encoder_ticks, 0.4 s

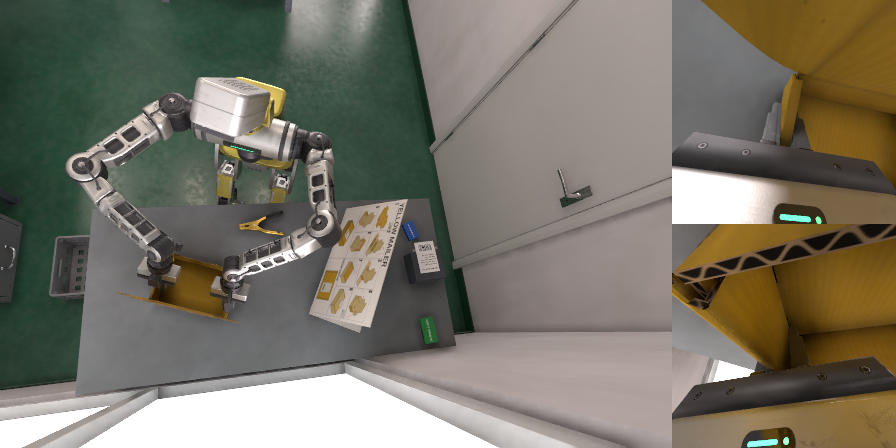R joints 93 35 -102 96 -117 73 -111, 558 -162 27, 47 -11 -87, 4 99 -10, 15. L joints 106 17 -121 87 79 -54 74, 570 65 27, 48 -3 -88, -6 -100 0, 9. Torso joints 356. Base. Camera 630 198 1268, -32 12 -94, -18 96 19
3111,2444,884,3136,717,2874,781,15,3259,2244,669,3040,2942,1435,2888,9,356,0,0,2048

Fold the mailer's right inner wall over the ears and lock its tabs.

3094,2431,867,3115,700,2869,786,25,3248,2241,665,3031,2942,1442,2878,8,354,0,0,2048
